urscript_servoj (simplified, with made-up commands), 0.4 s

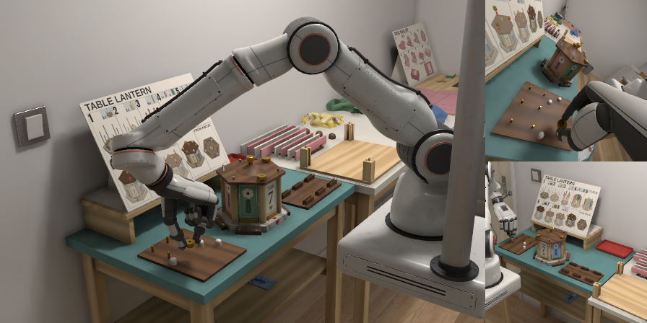R joints -44 42 82 -54 106 118, 508 300 76, 0 0 -100, -21 -98 0, 7, tips 21 45 176, 22 86 178, 9 62 92, -14 58 82, -30 58 74. Torso joints 530. Base. Camera -338 1160 720, 58 -73 -35, -79 -61 -3
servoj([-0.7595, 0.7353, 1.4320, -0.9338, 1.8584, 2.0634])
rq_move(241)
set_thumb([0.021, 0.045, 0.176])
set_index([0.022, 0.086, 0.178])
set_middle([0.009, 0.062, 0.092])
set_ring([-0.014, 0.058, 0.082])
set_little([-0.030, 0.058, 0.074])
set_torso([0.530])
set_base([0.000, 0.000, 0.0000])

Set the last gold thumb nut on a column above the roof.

servoj([-0.6754, 0.5884, 1.4789, -1.0244, 1.9476, 1.9098])
rq_move(255)
set_thumb([0.022, 0.054, 0.174])
set_index([0.023, 0.077, 0.176])
set_middle([0.009, 0.064, 0.089])
set_ring([-0.014, 0.060, 0.080])
set_little([-0.031, 0.060, 0.073])
set_base([0.000, 0.000, 0.0002])
